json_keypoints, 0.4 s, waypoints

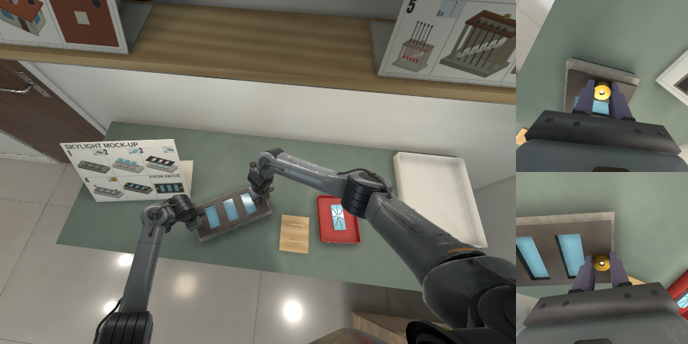R 467 -128 83, 0 0 -100, 15 -99 0, 29. L 462 143 82, 0 0 -100, 100 9 0, 29. Base. Camera 215 -21 976, 37 -14 -92, -36 -93 0
{"right": {"points": [467.4, -127.3, 202.5, 463.4, -103.7, 82.5, 470.6, -151.9, 82.6]}, "left": {"points": [462.4, 143.6, 201.9, 486.6, 145.3, 81.9, 438.3, 141.2, 81.9]}, "base": [0.0, 0.0, 0.000]}

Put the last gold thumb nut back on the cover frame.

{"right": {"points": [467.8, -127.5, 202.2, 480.5, -113.0, 82.1, 454.4, -141.9, 82.2]}, "left": {"points": [461.4, 142.8, 201.4, 474.8, 128.8, 81.5, 447.7, 156.1, 81.4]}, "base": [0.2, -0.7, 0.001]}
